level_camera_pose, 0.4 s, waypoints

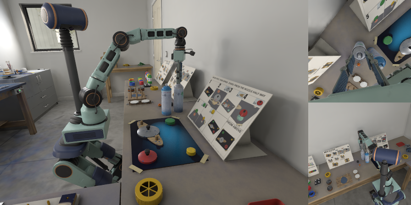R 157 211 1019, -1 100 1, -31 1 -95, 40. Base. Camera 1256, -1 34 94, 100 3 0
R539553505499600501469501405040 B500500500

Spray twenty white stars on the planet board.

R539554505499600501469501405040 B500499500
